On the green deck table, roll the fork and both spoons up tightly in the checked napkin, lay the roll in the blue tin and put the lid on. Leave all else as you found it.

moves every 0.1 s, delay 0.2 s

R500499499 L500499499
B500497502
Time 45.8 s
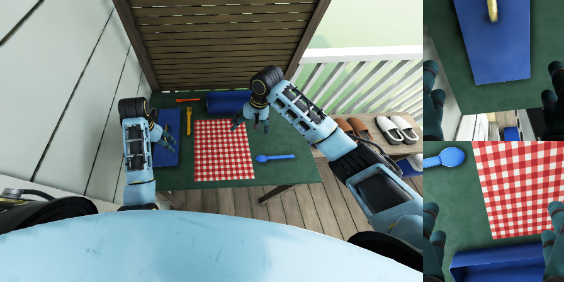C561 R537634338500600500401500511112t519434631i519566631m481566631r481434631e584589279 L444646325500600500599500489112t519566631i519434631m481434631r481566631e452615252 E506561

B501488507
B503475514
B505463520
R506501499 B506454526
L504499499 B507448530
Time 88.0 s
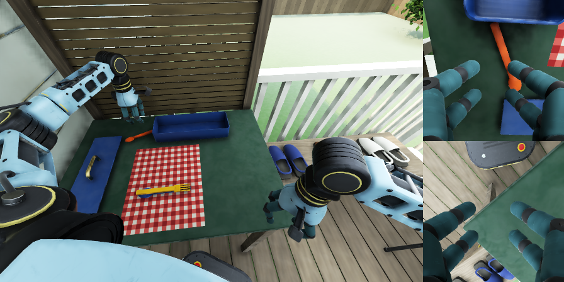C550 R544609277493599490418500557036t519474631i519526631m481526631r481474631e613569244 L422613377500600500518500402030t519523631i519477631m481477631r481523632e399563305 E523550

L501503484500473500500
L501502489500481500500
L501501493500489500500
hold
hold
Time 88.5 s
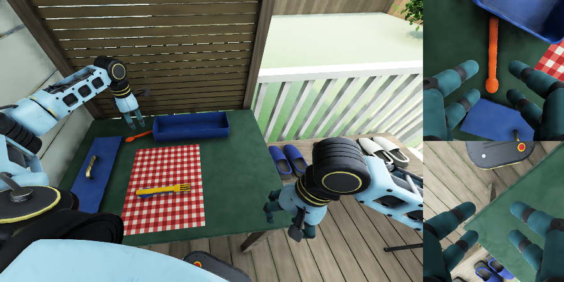C550 R544609277493599490418500557036t519474631i519526631m481526631r481474631e613569244 L423615372499600500552501415031t519523631i519476631m481476631r481523632e394561300 E523550

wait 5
L501498498
hold
hold
hold
L501503500500502500500t500497500i500503500m500503500r500497500
L500507501500504500500t500496499i500506498m500507498r500492498
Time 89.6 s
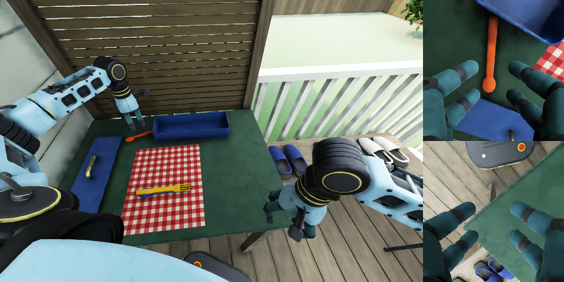C550 R544609277493599490418500557036t519474631i519526631m481526631r481474631e613569244 L423615371500600500555500416031t519523631i519476631m481476631r481523632e394561300 E523550

L500515502500505500500t500498500i500503500m500503500r500497500
L500522502500506500500r500499500
L500529501
L500532500
L500530499r500501500
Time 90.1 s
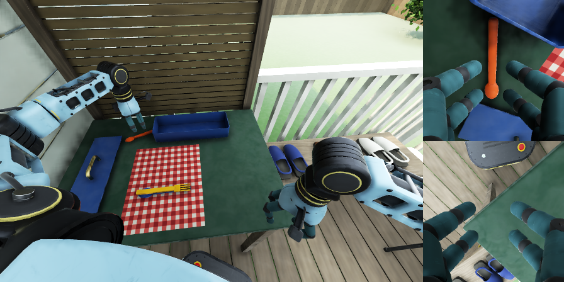C550 R544609277493599490418500557036t519474631i519526631m481526631r481474631e613569244 L423620372500600500550500413025t519521631i519480631m481480631r481520631e395562300 E523550

L500526499
L501520499
L501514498
hold
L500503498
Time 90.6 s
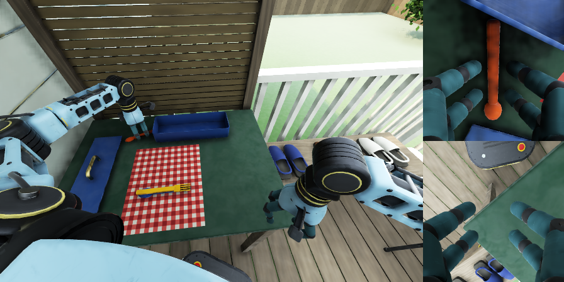C550 R544609277493599490418500557036t519474631i519526631m481526631r481474631e613569244 L423631372500600500549500413025t519521631i519479631m481480631r481520631e396566301 E523550

hold
Lt500495500i500505500m500506500r500495500
hold
Lt500495500i500505500r500495500
Lt500495500i500505500m500506500r500494500
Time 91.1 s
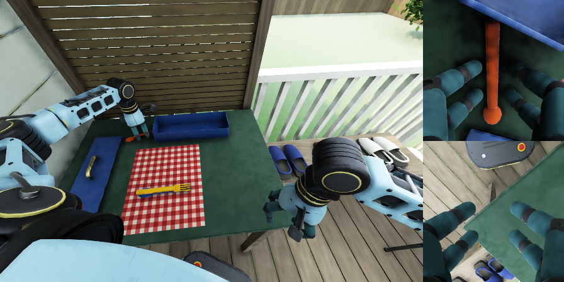C549 R544609277493599490418500557036t519474631i519526631m481526631r481474631e613569244 L423632372500600500549500413022t519519631i519481631m481481631r481519631e396566301 E523550

Lt500495500i500505500m500506500r500494500
Lt500495500i500505500m500506500
Lt500495500i500505500m500503500
Lt500495497i500509496m500509496r500491496
Lt500489494i500518491m500518491r500482491
Lt500485492i500525486m500525486r500475487
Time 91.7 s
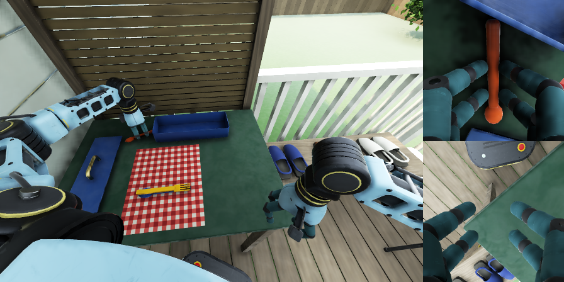C549 R544609277493599490418500557036t519474631i519526631m481526631r481474631e613569244 L423632372500600500549500413010t519513632i519486632m481487632r481514632e396566301 E523550

Li500523488r500477488
hold
Lm500523488
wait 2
L499499498
L497497497
L494491495
L492484494
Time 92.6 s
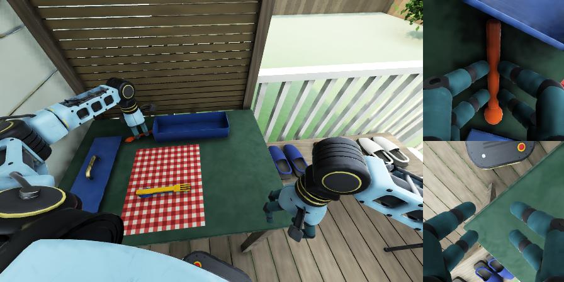C550 R544609277493599490418500557036t519474631i519526631m481526631r481474631e613569244 L422632372500600500549500413007t519511630i519488631m481488631r481512631e396566301 E523550

L492475494
L494467494
L500461495500502500500
L508460493500504500500
L522465489500508500500
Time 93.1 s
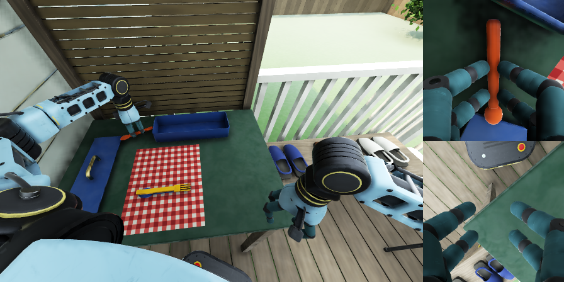C550 R544609277493599490418500557036t519474631i519526631m481526631r481474631e613569244 L420626370500600500549500413007t519511630i519488631m481488631r481512631e393563299 E523550

L536472484500511500500
L548481480500515500500
L555487477500517500500
L558491476499519500500e511507512
L560492475499519500500
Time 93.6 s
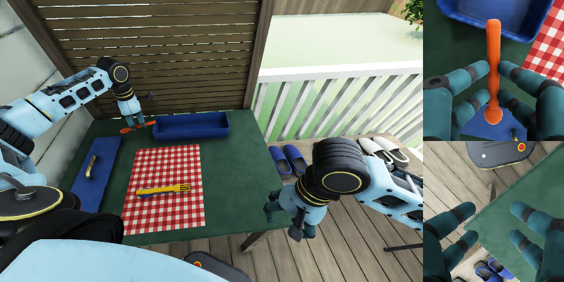C550 R544609277493599490418500557036t519474631i519526631m481526631r481474631e613569244 L429613366500600501539501408007t519511630i519488631m481488631r481512631e393560298 E523550

L560493475499519499500
L561494475500519499500
L561496475500519499500
L560498474500520500500
L560499474500520500500
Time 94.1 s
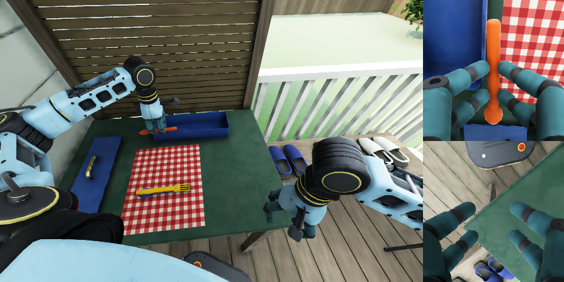C550 R544609277493599490418500557036t519474631i519526631m481526631r481474631e613569244 L452610357500600500514500401007t519511630i519488631m481488631r481512631e398564304 E523550

L560500475500519500500
L560502475500519499500
L561503475500519499500
L560505474500519499500e543512519
L560507474500519499500e544505519
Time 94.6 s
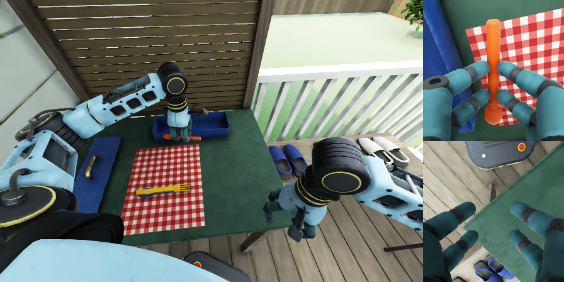C550 R544609277493599490418500557036t519474631i519526631m481526631r481474631e612569244 L476610347499600500487500401007t519511630i519488631m481488631r481512631e410571312 E523550

L560508474500520500500e545500518
L560509475500520500500e547501515
L558510476500519499500
L555510477500518499500
L545509481500514499500
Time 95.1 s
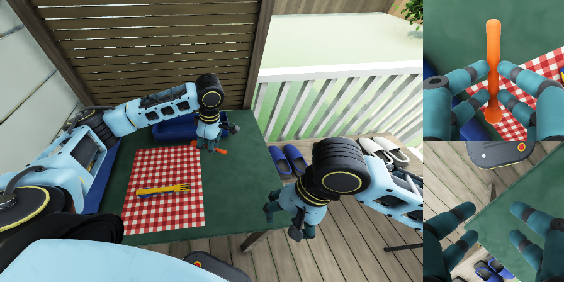C550 R544609277493599490418500557036t519474631i519526631m481526631r481474631e612569244 L500613337499600500461500408007t519511630i519488631m481488631r481512631e428574319 E523550

L533506485500511499500
L519504491
L509502495
hold
hold
